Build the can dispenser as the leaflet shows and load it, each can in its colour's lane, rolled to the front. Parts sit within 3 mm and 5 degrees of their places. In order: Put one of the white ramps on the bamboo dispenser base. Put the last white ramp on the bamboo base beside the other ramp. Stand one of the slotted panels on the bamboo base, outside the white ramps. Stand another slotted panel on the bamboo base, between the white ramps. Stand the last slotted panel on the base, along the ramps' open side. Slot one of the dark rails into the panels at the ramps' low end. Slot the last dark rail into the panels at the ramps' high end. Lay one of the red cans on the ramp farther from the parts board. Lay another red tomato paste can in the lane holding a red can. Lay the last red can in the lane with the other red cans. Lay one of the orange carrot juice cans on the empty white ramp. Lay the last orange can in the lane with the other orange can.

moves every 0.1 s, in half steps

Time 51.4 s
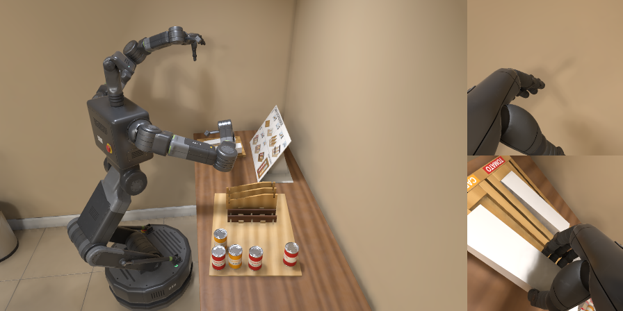C534 R492745636520598503486500599045t515516624i520576626m504576626r487576622l472572609e491694534 L454620680519587546466550420096t515512623i521394624m504394625r487393622l472396602e370620670

R474526594501498498500e481520594
R479524569e483516571
R488528539
R492524516
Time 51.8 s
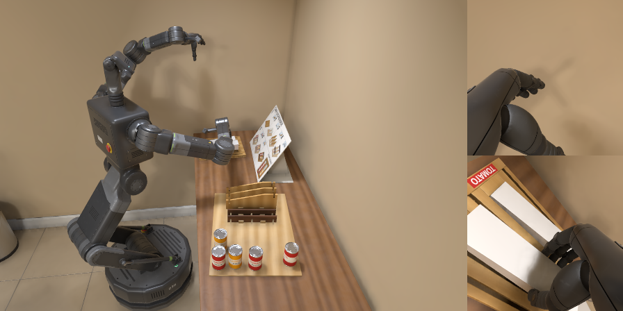C534 R488751651521598503485500599045t515516624i520576626m504576626r487576622l472572609e488697548 L453620680519587546466550420096t515512623i521394624m504394625r487393622l472396602e370620670

R498512503
hold
hold
hold
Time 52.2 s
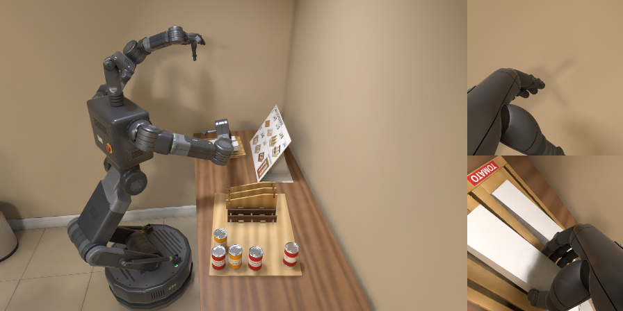C534 R488753651521598503485500599045t515516624i520576626m504576626r487576622l472572609e487698549 L454620680519587546467550420096t515512623i521394624m504394625r487393622l472396602e369620670

hold
hold
Rt499514498i501494499m501494498
R498496496
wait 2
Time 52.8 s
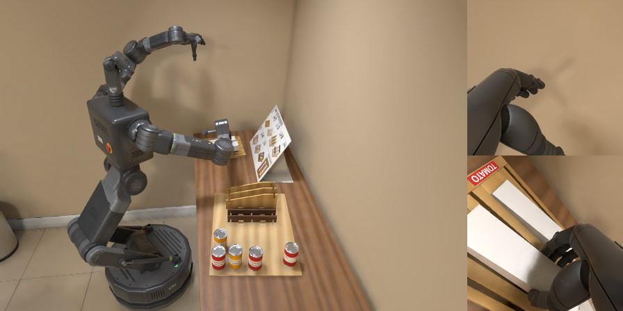C534 R488752651521598503485500599045t515516624i521576625m505576625r487576622l472572609e487698548 L454620680519587546466550420096t515512623i521394624m504394625r487393622l472396602e370620670

Rt499516497i499493499
Rt499517497
hold
R499504502498498499500t500517497i500492499
R498510503
R498512503498498499500
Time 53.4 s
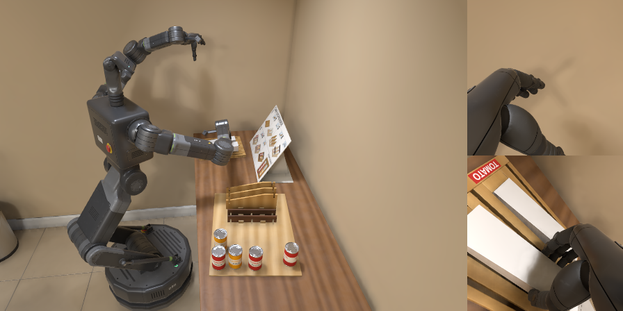C534 R488754651521598503484501599045t514516624i521576625m505576625r487576622l472572609e487698549 L454620680519587546466550420096t515512623i521394624m504394625r487393622l472396602e370620670

R499508502
R497506501
R497506501
R498508499
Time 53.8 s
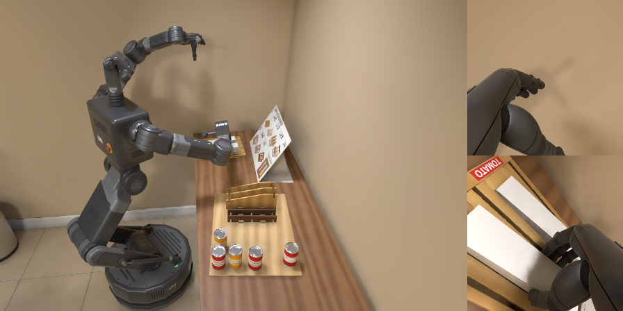C534 R488756652521598503484501599045t515516624i521576625m505576625r487576622l472572609e486699550 L454620680519587546466550420096t515512623i521394624m504394625r487393622l472396602e370620670

R498508499
R497508498
R498506499
R498504499
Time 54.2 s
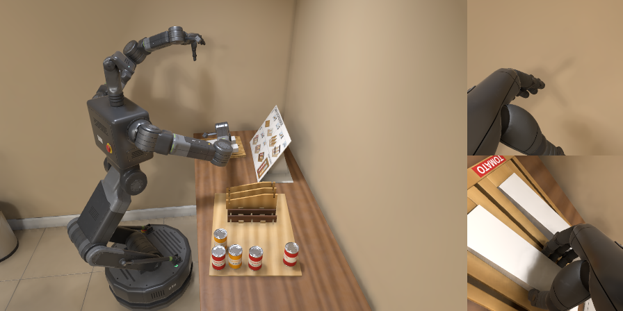C534 R488758652521598503484501599045t514516624i521576625m505576625r487577622l472572609e486700550 L454620680519587546466550420096t515512623i521394624m504394625r487393622l472396602e370620670

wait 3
Rt500508499i500496499m500497499r500499500
Rt499500500i500499500m500499500r500499500
Rt500499500i500501500m500501500r500501500l500501500
Rt500499500i500502500m500502500r500502500l500502500
Rt500499500i500503500m500503500r500503500l500503500
Rt500498500i500503500m500503500r500504500l500504500
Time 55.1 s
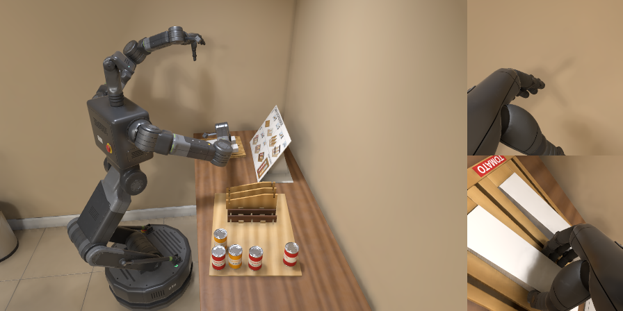C534 R488758652521598503484501599050t514514624i521578625m504579625r487578622l472574609e486700550 L454620680519587546466550420096t515512623i521394624m504394625r487393622l472396602e370620670

Rt500494500i500506500m500506500r500507500l500511500
Rt500496500l501509500
hold
Rl500504500
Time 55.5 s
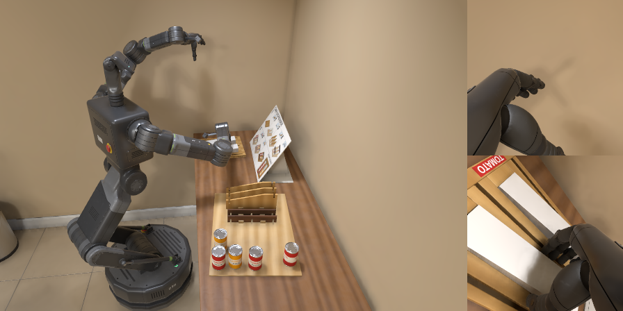C534 R488758652521598503484501599060t514509625i521584625m504584625r487585622l473584609e486700550 L454620680519587546466550420096t515512623i521394624m504394625r487393622l472396602e370620670

R498488499
R498468499
R501452482t501507500i500494500m500494500r500495500l500494500
R505450454t501512500i500489500m500489500r500489500l500489500
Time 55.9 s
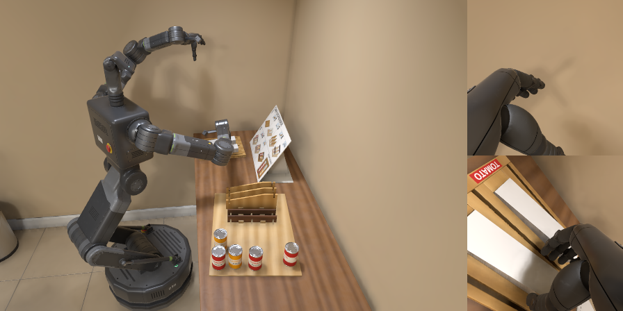C534 R488752650521598503483501599054t515512625i521581625m504581625r487582622l473583610e487698549 L454620680519587546466550420096t515512623i521394624m504394625r487393622l472396602e370620670

R511460420502502501500t500512500i500488500m500488500r500488500l500490500
R515474394503504502500t500511500i500488500m500488500r500488500l500490499
R519484380502504504500t500510500i500488500m500488500r500488499l500489500
R518488378502504504500t500509500i500495500m500495500r500494500l500494500e505474379
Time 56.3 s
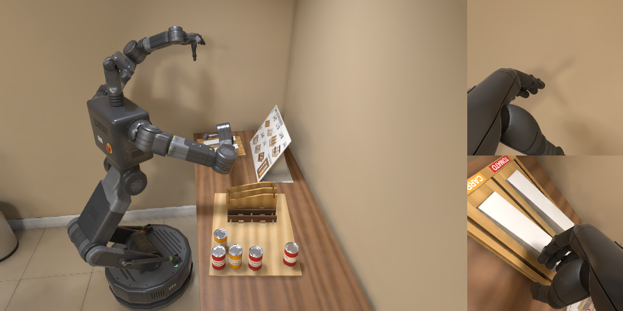C534 R492747630520598504486499599024t515526625i521566626m504566626r487567622l472569609e490695529 L454620680519587546466550420096t515512623i521394624m504394625r487393622l472396602e370620670

R517488379501504503500t500504500i500495500m500496500r500495500l500495500
R514488380501504503500t500502499
R515488378501504503500t501508498i500493499m500496499
R516488381501504503500t500502499i500498499m500499499
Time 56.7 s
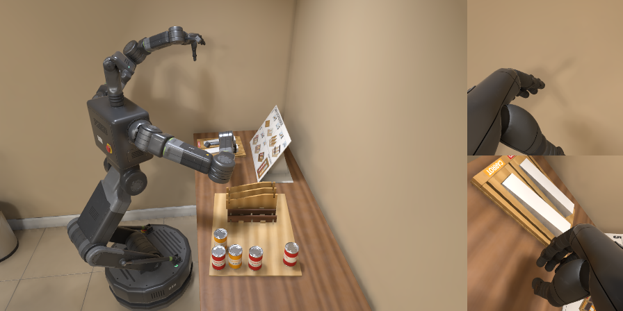C534 R495745606519598505489497599013t516533623i521560625m504562625r487564622l472566609e488689506 L454620680519587546466550420096t515512623i521394624m504394625r487393622l472396602e370620670

R517488379502504504500t500507498i500497499m500498499
R517488379502504504500t499497501i500503500m499501500
R515488378501504503500i500503501
R515488378501504503500m500501501
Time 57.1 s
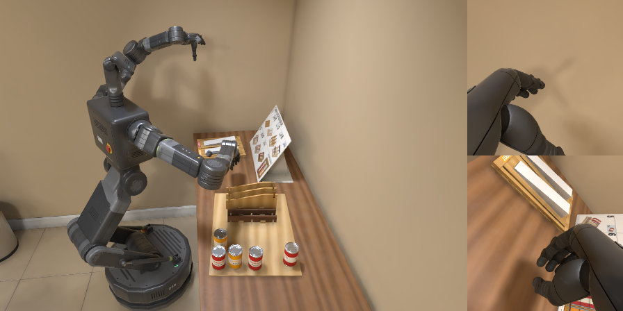C534 R499743582517598506491495600016t515532624i521562625m504563625r487563622l472566609e480679484 L454620680519587546466550420096t515512623i521394624m504394625r487393622l472396602e370620670

R515488378501504503500
R516488381503504502500
R516488381503506502500
R518488382
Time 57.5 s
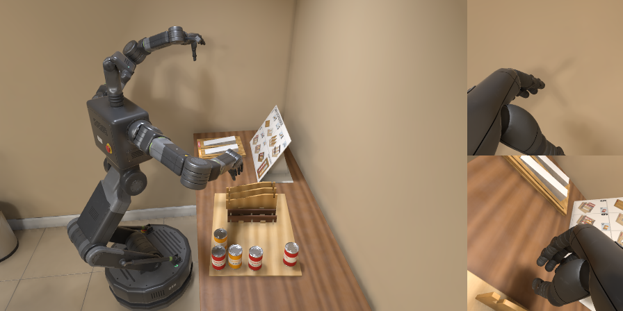C534 R502741558516598508495493600017t515531624i521563626m504563625r487563622l472566609e468667469 L454620680519587546466550420096t515512623i521394624m504394625r487393622l472396602e369620670

R519488380501504503500
R516488381502504504500e436466459
R516488385502504504500e438480463
R514488396
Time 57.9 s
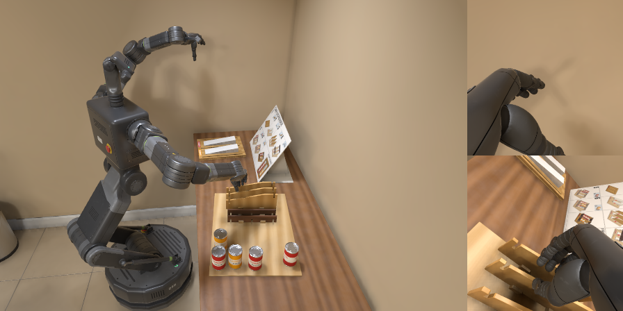C534 R506739535514599509498491600017t515531624i521563626m504563625r487563622l472566609e455659460 L453620680519587546466550420096t515512623i521394624m504394625r487393622l472396602e369620670

R511498420501502503500
R506512452
R502518480
hold
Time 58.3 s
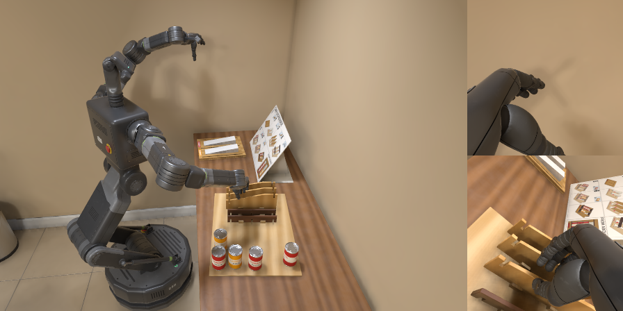C534 R507742526514599509499491600017t515531624i521563626m504563625r487563622l472566609e450658458 L453620680519587546467550420096t515512623i521394624m504394625r487393622l472396602e369620670

hold
R499498502
hold
R499500502
R499512502
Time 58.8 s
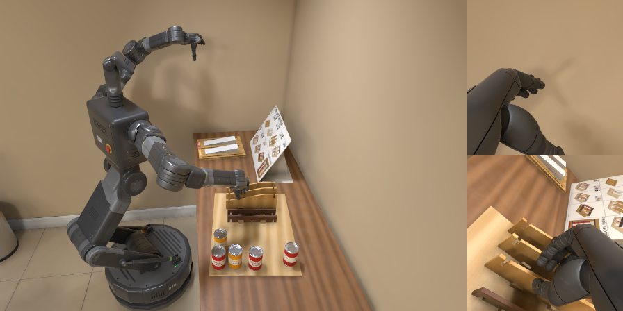C534 R507742526514599509499491600017t515531624i521563626m504563625r487563622l472566609e451658458 L453620680519587546467550420096t515512623i521394624m504394625r487393622l472396602e369620670

R499526502
R499536502
R499538502
R497532501
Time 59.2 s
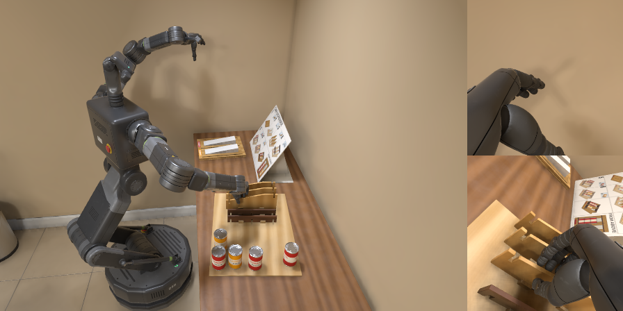C534 R507749526513599509499491600017t515531624i521563626m504563625r487563622l472566609e453661459 L454620680519587546466550420096t515512623i521394624m504394625r487393622l472396602e369620670

R499526502
R500514500
R499506502
hold
Rt500503500i500496500m500497500r500496500l500497500
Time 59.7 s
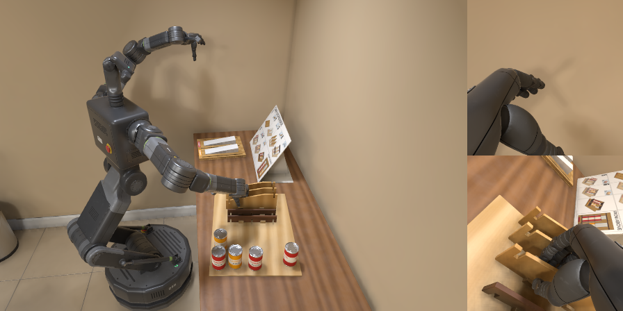C534 R507752526513599509499491600017t515531624i521563626m504563625r487563622l472566609e454662460 L453620680519587546466550420096t515512623i521394624m504394625r487393622l472396602e369620670

Rt500505500i500494500m500495500r500494500l500495500
Ri500494500m500495500r500494500l500495500
Rt500504500i500494500m500494500r500494500l500495500
Rt500504500i500494500m500494500r500494500l500495500
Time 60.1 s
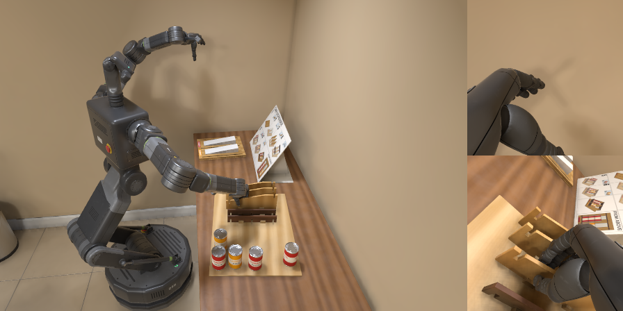C534 R507752526513599509499491600006t515536624i521557626m504557626r487557622l472560609e454662460 L453620680519587546467550420096t515512623i521394624m504394625r487393622l472396602e369620670

Rt500504500i500494499m500494499r500494500l500495500
Rt500501500i500497499m500499499r500498499l500493500
Rt502514495i499492497m500497498r501496498l501494500
R498498499500502500500t503527488i499486494m500494497r501495498
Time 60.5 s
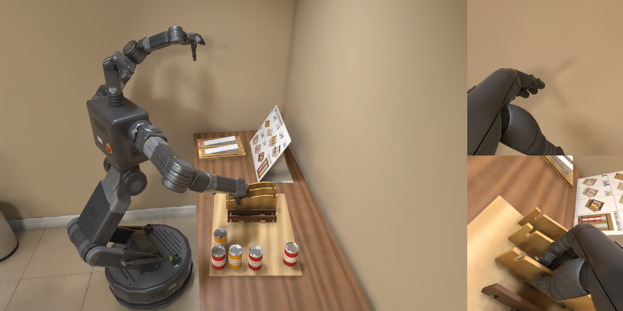C534 R507752526514599509498491600003t515537625i521554626m504555625r487554622l472553610e455662460 L453620680519587546467550420096t515512623i521394624m504394625r487393622l472396602e369620670

Rt505534482i498481491m500491495r501495498
Rl501497499
Rt504533483i497480491m501490496r501494497
Rl501496499
Rm501491496
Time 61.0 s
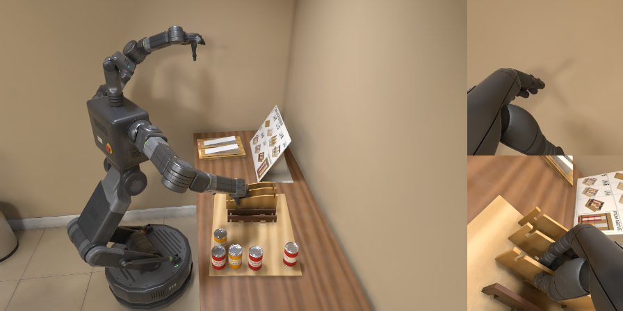C534 R507752526514599509499491600000t515538624i520553626m504553625r487553622l472553610e454662460 L454620680519587546466550420096t515512623i521394624m504394625r487393622l472396602e369620670

Ri499481491r501495498
hold
R498488499500502496500
R497470501500502488500
R497450501500502484500
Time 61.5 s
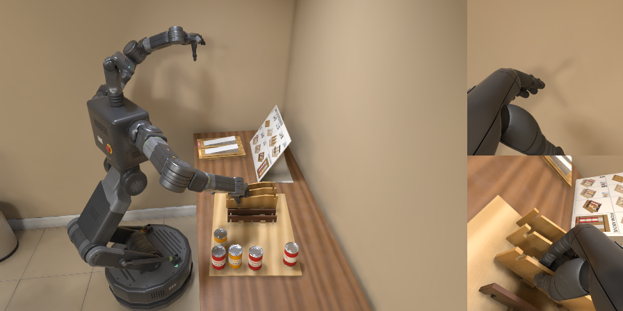C534 R507749526518598509498491600000t515538624i521553626m503553625r488553622l472552610e453661459 L454620680519587546466550420096t515512623i521394624m504394625r487393622l472396602e369620670

R496436500500502484500
R495422501
R497404505500500496500i499478490r500498499
R495398520499498497500
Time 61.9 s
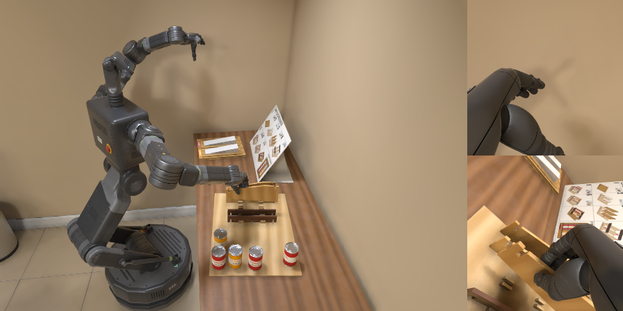C534 R507733527524597509498491600000t516539624i520555626m503553625r488551621l473550609e445655456 L453620680519587546467550420096t515512623i521394624m504394625r487393622l472396602e369620670

R487406548499496497500
R477428580499494497500
R470456603499494497500
R467476616499494497500
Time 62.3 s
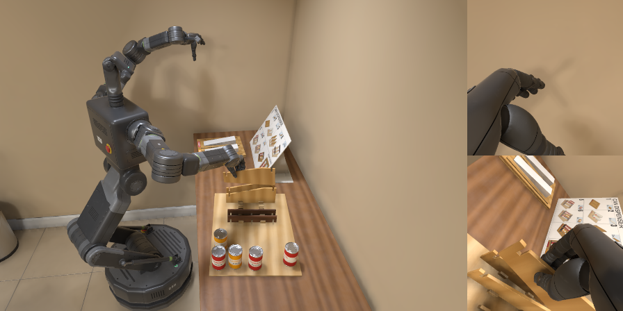C534 R503721542525596509494492600000t516540624i519555626m503553625r488551621l473549609e447651457 L453620680519587546467550420096t515512623i521394624m504394625r487393622l472396602e369620670

R465484624499492497500
R465486624501492498500
R465490624501492498500
R466494622500492496500t502532484i500476489l500499500
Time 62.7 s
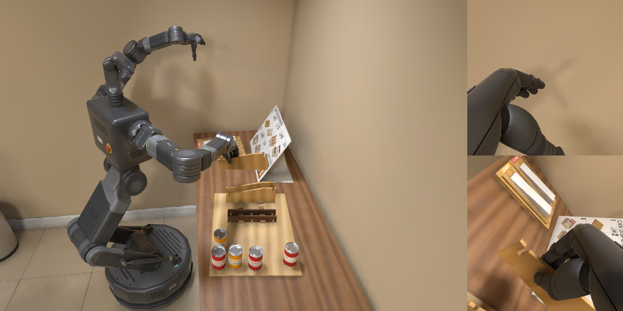C534 R496719566526596510489493599000t516540624i519555626m503553625r488551621l473549609e461656465 L454620680519587546467550420096t515512623i521394624m504394625r487393622l472396602e369620670

R466498622500494496500
R466500622500494496500
R465504624500494496500
R463508623500492496500
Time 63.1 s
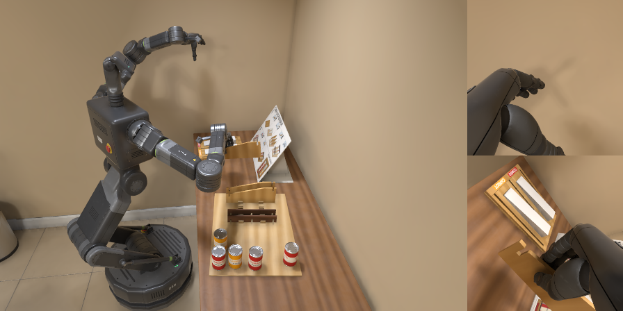C534 R490720589528595511484493598000t516540624i520555626m503553625r488551621l472549609e478679481 L454620680519587546466550420096t515512623i521394624m504394625r487393622l472396602e369620670

R464514621500492496500
R463520620500492496500e542578628
R464522618500492496500
R465524616499492497500t501531484r500499500l501499499
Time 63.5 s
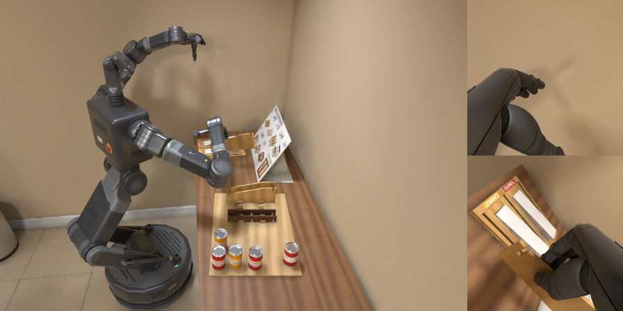C534 R483724613529595512479494598000t516540624i520555626m503553625r488551621l472549609e486695506 L454620680519587546466550420096t515512623i521394624m504394625r487393622l472396602e370620670

R465526616499492497500
R463526615500492496500
R462524617500492496500
R463524615500492496500
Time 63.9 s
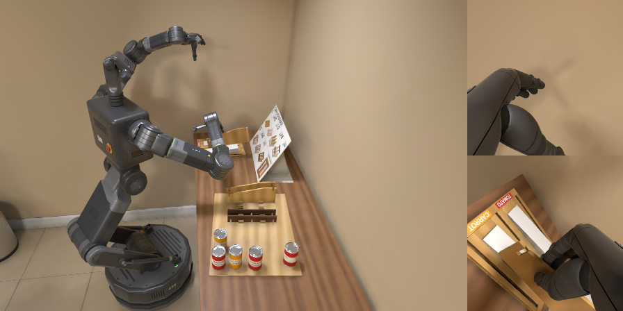C534 R477730636530595513474495596000t516539624i520555626m503553625r488551622l473549609e487704530 L454620680519587546466550420096t515512623i521394624m504394625r487393622l472396602e370620670

R464524618500492496500
R465526616500492496500
R465524616502492497500
R465526616502492497500
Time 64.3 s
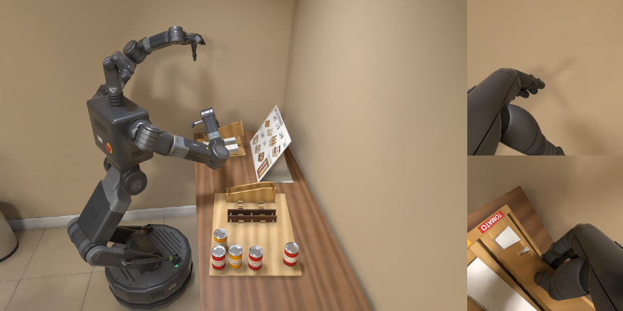C534 R470735659531594514469496595000t516539624i520555626m503553625r488551622l473549609e481707553 L454620680519587546467550420096t515512623i521394624m504394625r487393622l472396602e370620670

R467526616502492497500
R469524610500492496500
R471522602500494496500t500531484
R477522580502496497500
